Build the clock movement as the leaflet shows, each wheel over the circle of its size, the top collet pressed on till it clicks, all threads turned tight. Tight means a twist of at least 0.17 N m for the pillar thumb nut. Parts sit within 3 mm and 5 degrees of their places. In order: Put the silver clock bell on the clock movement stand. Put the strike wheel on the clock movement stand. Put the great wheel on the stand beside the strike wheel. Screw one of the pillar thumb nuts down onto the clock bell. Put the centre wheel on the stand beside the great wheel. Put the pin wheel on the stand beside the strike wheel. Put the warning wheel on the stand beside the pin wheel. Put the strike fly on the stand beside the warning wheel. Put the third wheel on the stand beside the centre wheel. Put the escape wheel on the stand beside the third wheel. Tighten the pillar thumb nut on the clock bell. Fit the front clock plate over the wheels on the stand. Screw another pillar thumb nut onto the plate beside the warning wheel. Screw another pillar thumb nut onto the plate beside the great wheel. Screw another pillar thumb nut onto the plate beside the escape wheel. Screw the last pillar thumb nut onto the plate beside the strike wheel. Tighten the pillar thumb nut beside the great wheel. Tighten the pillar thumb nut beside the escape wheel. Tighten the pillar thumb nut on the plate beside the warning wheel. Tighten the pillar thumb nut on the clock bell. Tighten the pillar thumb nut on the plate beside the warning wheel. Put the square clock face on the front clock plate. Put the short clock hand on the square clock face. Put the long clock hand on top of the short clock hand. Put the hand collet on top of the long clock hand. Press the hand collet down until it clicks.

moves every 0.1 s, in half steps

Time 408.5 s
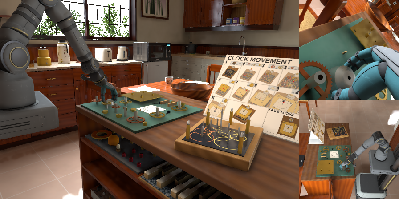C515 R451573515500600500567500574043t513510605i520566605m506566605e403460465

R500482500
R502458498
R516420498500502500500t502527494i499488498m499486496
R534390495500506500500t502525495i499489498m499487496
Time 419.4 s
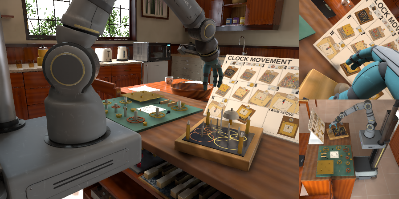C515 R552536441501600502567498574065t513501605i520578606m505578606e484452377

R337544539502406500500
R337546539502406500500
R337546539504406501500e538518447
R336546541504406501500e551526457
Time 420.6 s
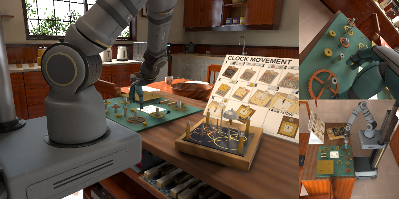C515 R489558456498600504451496587065t513501605i520578606m505578606e501462372

hold
hold
hold
R502512500t500502500i500498500m500498500
R502524502t500507500i500493500m500492500
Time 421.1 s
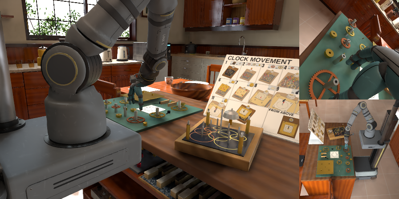C515 R488559456498600504450496586064t513501605i520578606m505578606e502463373

R499530504t500511500i500489500m500489500
R499530504t500511500i500489500m500488500
R500524502t500510500i500489500m500488500
R500522500t500510500i500488500m500489500
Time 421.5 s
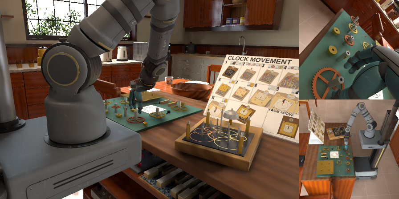C515 R488563457498600504450496586040t513512605i520565606m505565606e505466375

R500520500t500510500i500494500m500494500
R500518500t500503500i500495500m500496500
Rt500504500
R502506500t500502499i500496499m500497499
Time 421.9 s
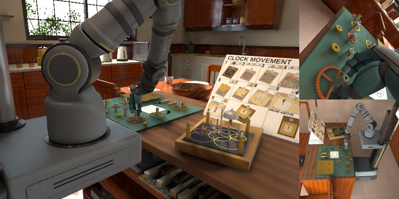C515 R488566457498600504450496586026t513519605i520558606m505558606e507468376

Rt500507498i499495499m500495498
Rt500501500i499500500m500500499
Ri500502500m500501500
hold
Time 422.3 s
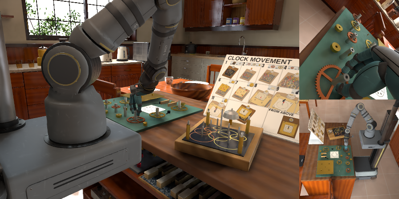C515 R488567457498600504450496586021t513523604i519556605m505556605e507468376

Rt500504500i501495500m500496501
Rt500505500i500496500
Rt500505500i500496500m500495500
Rt500505500i500495500m500494500
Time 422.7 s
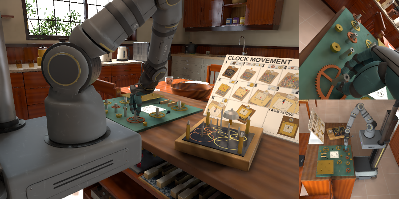C515 R488567457498600504450496586014t513526605i520553605m505552606e507468376

Rt500505500m500495500
Rt500505500i500495500m500495500
Rt499500500i500496500m500494500
Rt500499500i499500500m500494500
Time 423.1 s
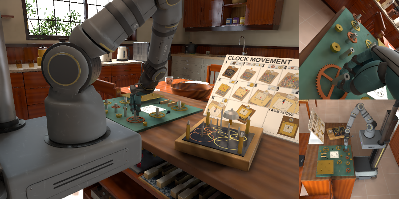C515 R488567457498600504450496586007t513529605i521549606m505547606e507468376

Rt500504499i499498499m500499499
Rt501510497i499497498m500500498
hold
Rt501508498i499496499m500499499
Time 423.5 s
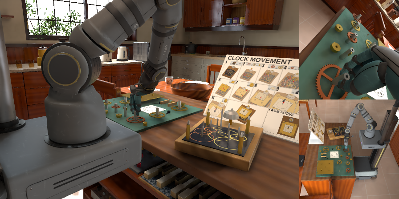C515 R488567457498600504450496586005t512530604i520549605m505546605e507468376

Ri499495499m500498499
Rt501506499
hold
hold
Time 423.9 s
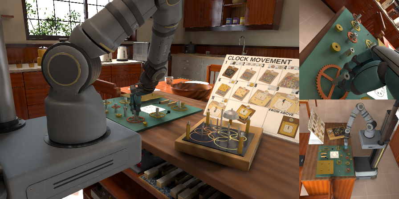C515 R488567457498600504450496586005t512530605i520549606m505546605e507468376

hold
R500480500
R506458499500502502500
R535438499500510502500
